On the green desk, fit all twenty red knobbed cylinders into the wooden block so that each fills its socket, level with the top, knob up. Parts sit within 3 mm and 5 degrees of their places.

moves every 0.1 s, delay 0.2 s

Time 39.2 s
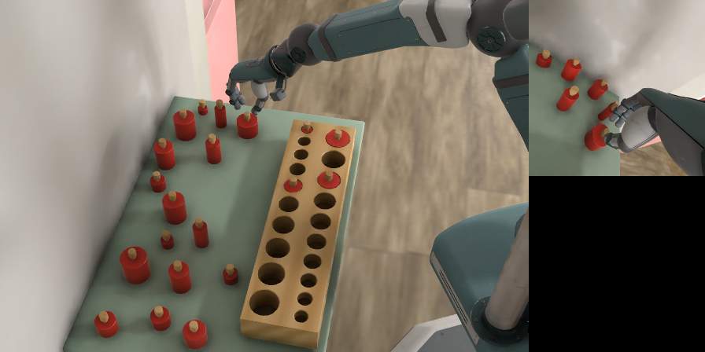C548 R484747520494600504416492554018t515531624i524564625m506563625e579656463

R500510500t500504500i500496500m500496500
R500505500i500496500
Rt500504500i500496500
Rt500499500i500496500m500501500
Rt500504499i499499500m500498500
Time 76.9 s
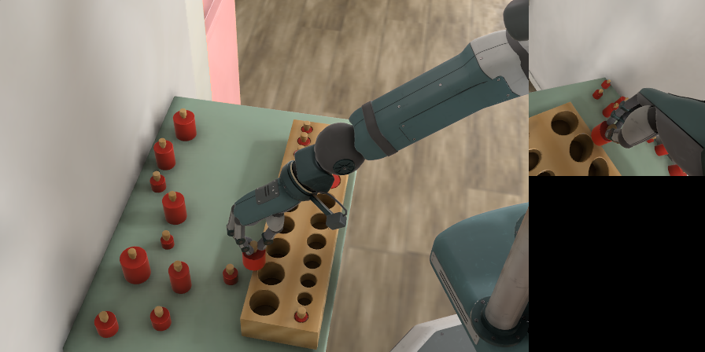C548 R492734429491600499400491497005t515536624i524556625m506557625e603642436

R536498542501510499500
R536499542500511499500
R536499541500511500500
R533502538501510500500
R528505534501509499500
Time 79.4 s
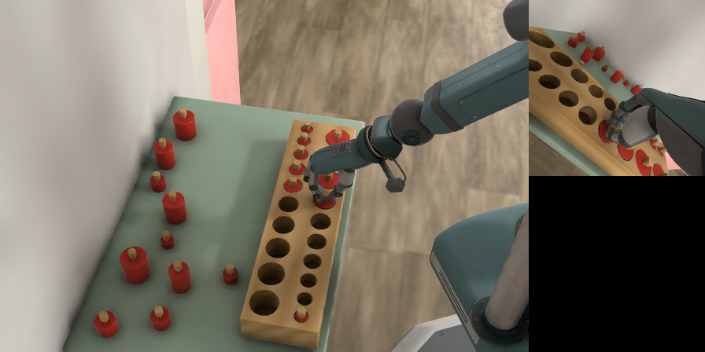C548 R521747460493600505403492523005t515536624i524556625m506557626e619641437

Rt500495500i500505500m500505500
Rt500492500i500509500m500509500
Rt500495500
Rt500498500i500504500m500504500
R500498500m500500499
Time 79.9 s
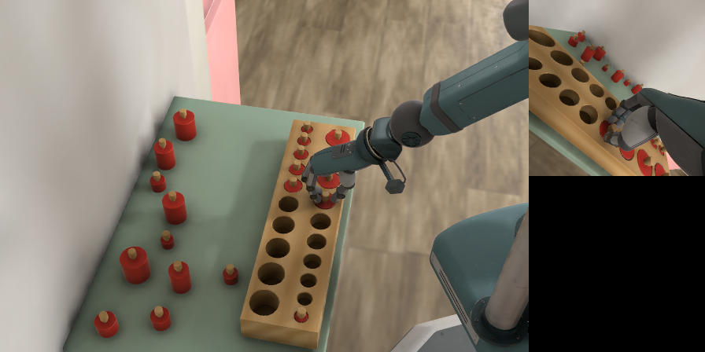C548 R521747460493600505403492523021t515528625i524564625m507565626e619641437

R498490500m500499500
R494482500i499500500
R482477501500499500500
R469478502
R456486502499499500500
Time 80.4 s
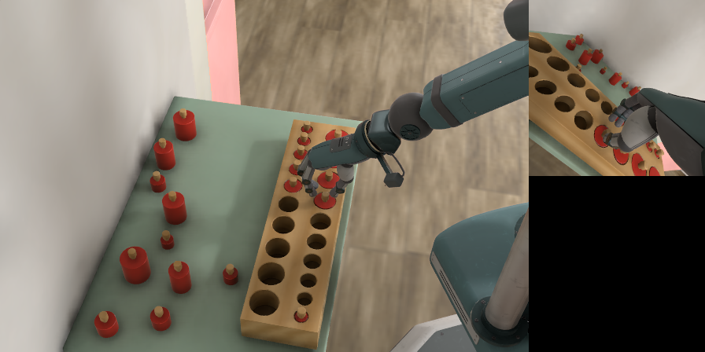C548 R517741461492600505403491523021t515529625i524565625m507565626e620641437

R448495502499498500500
R444501502
R443503502500498501500
R444504502
R444504502499499501500
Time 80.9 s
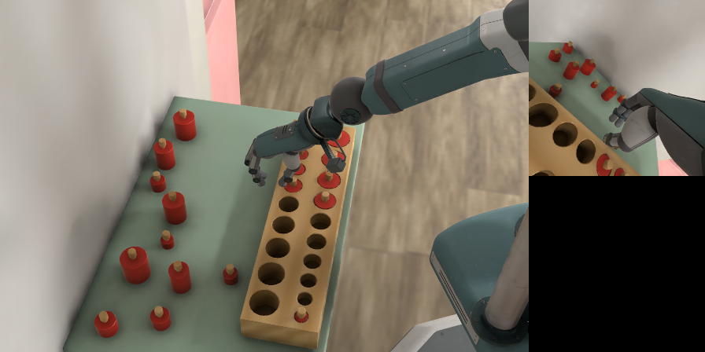C548 R490738462493600503402493520021t515529625i523565625m507565626e598644442

R443504501
R444504501499499501500
R450505502
R456506502
R467506501
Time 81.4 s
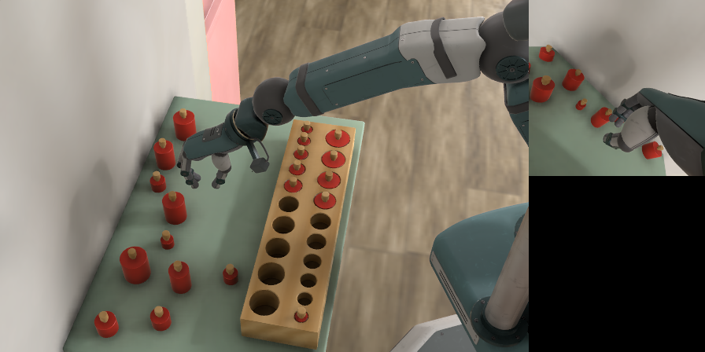C548 R461740464493600502402493519021t515529625i523565625m507565626e574655446

R479506500
R490504500
R496503500
hold
R500500500
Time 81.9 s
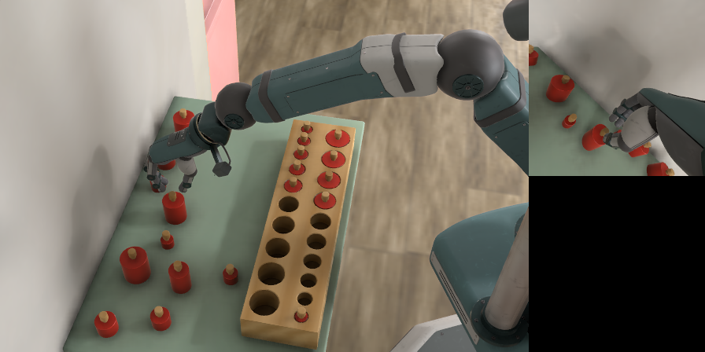C548 R451742464493600501402493518021t515529625i523565625m507565626e565661447

R500500500
hold
R500501500t500506500i500495500m500494500
R500508500
R500515500t500506500i500495500m500494500
R500516500t500505500i500495500m500494500
R501511500t500505500i500495500m500494500
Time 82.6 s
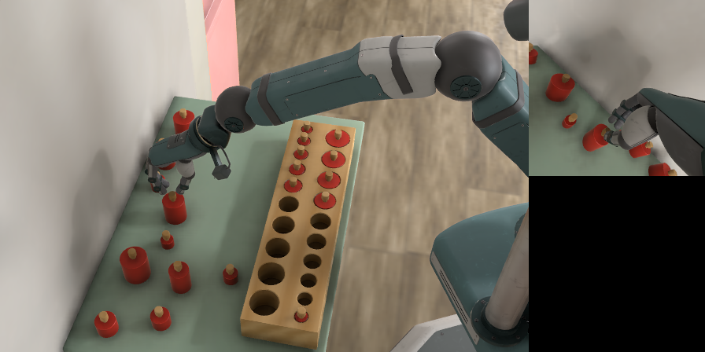C548 R450746464492600501402492518011t515534625i523560625m507560626e564663447

R501506500t500501500i500494500m500499500
Rt500501500i500497500m500498499
Rt500506498i500498499m499496498
Rt501512496i499496498m499493497
Rt501515495i499495498m499492497
R501501499i499494498
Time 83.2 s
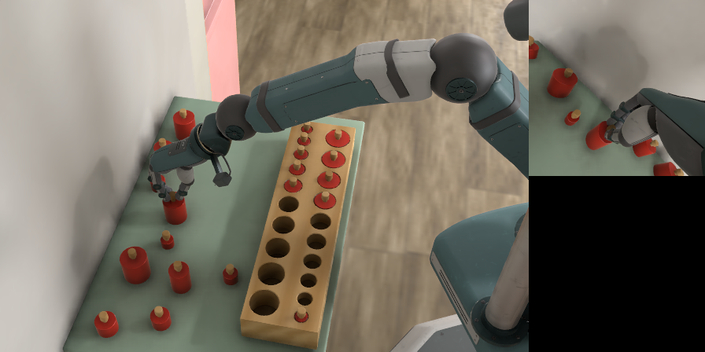C548 R450748464492600501402492518005t515537624i524556626m506557626e563663447

R503495498
R508487495500499500500
R517479490t501511496i498495498m500494497
R528477484500498500500t501509497i499496498
R537478478500497500500t501510496
R542479474500496500500t501512496i499495498
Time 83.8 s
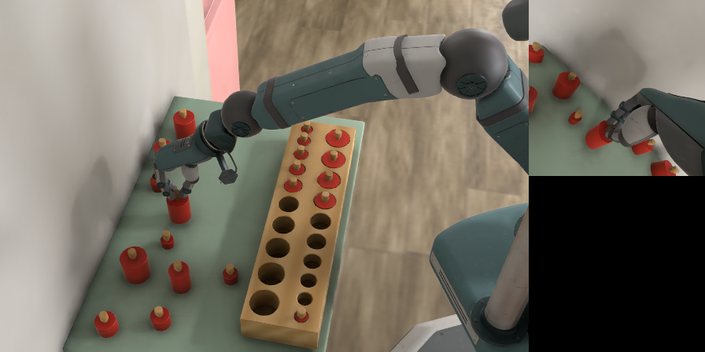C548 R456743461492600501402492517004t515537624i524556625m506557626e571657445

R545482473500496500500t501513495m500494497
R546484472500496499500t501514495m500493497
R547486471500495499500
R547488471500495499500t500513496i498494498
R543491473500495499500
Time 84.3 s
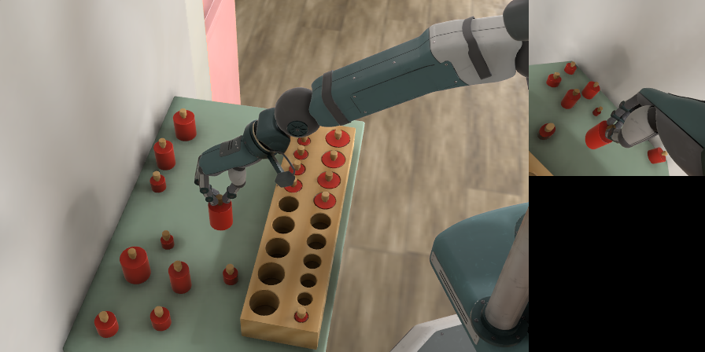C548 R478733447491600501401491510004t516537624i524556625m507557626e594645439

R538495476500495499500
R527501482
R518505488499498500500
R508505493
R503503497500499499500
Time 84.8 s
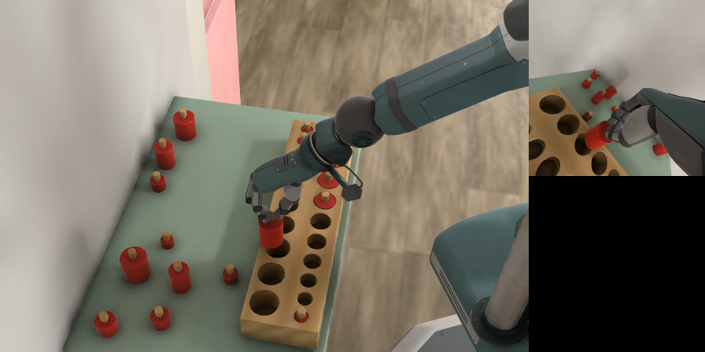C548 R497731436491600500400491502005t515537624i523556625m507557626e610641437

hold
hold
hold
R500502500501498500500
R499505500503496500500
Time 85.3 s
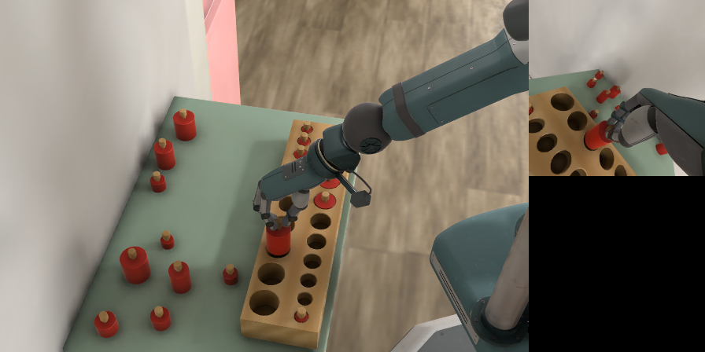C548 R499732435492600500400492501005t515537624i523556625m507557626e610641437

R499509499
R500512500
R500516500
R500519500
R500520500
